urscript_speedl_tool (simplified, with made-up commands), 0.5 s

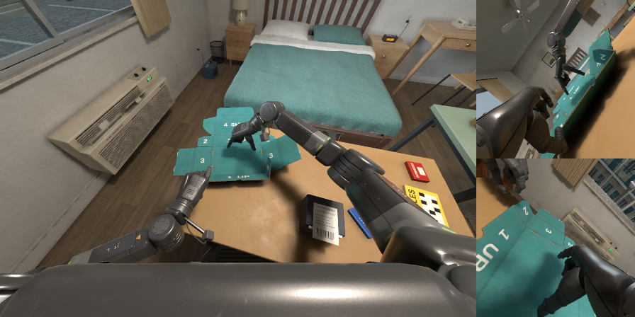R 14 554 450, 0 100 0, -99 0 13, 72, tips 16 -12 123, 15 106 124, 6 43 74, -10 40 66, -22 39 60. L -119 531 270, 4 76 65, -38 61 -69, 27, tips 17 -18 107, 16 -77 108, 7 -43 74, -10 -40 66, -22 -39 59. Base. Head 0 54. Camera 1410, 0 82 57, 100 0 0

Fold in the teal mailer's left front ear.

right: speedl(in_tool([-0.003, 0.006, 0.090, 0.00, 0.00, 0.00]), a=5)
right: rq_move(65)
right: set_thumb([0.000, 0.000, 0.000])
right: set_index([0.000, 0.000, 0.000])
right: set_middle([0.000, 0.000, 0.000])
right: set_ring([0.000, 0.000, 0.000])
right: set_little([0.000, 0.000, 0.000])
left: speedl(in_tool([-0.054, 0.044, 0.092, 0.08, 0.00, 0.15]), a=5)
left: rq_move(183)
left: set_thumb([0.000, 0.000, 0.000])
left: set_index([0.000, 0.000, 0.000])
left: set_middle([0.000, 0.000, 0.000])
left: set_ring([0.000, 0.000, 0.000])
left: set_little([0.000, 0.000, 0.000])
set_base([0.000, 0.000, 0.000])
set_head([0.00, 0.00])
